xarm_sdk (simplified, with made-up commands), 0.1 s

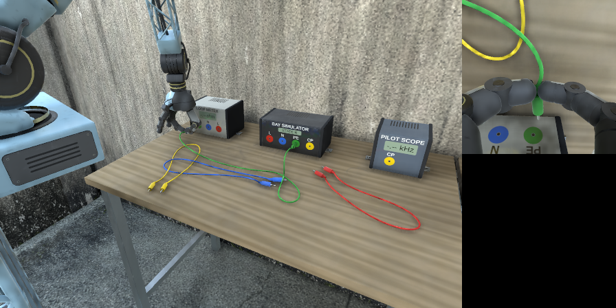R 603 252 43, 5 5 -100, -29 96 4, 1, tips 0 -15 158, 30 106 170, 0 9 160, -30 107 170. Camera 15 -661 489, 60 66 -46, 72 -69 -5
arm.set_servo_cartesian([602.8, 251.5, 42.9, 177.9, 3.6, -163.2])
arm.set_gripper_position(5)
arm.move_thumb(0.0, -15.2, 157.6)
arm.move_index(30.3, 106.0, 170.2)
arm.move_middle(0.0, 8.9, 160.1)
arm.move_ring(-30.3, 106.6, 170.1)

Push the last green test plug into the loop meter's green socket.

arm.set_servo_cartesian([607.8, 252.6, 42.7, 177.9, 3.6, -163.2])
arm.set_gripper_position(0)
arm.move_thumb(0.0, -13.2, 156.6)
arm.move_index(30.3, 106.2, 170.1)
arm.move_middle(0.0, 3.9, 157.2)
arm.move_ring(-30.3, 107.2, 170.2)
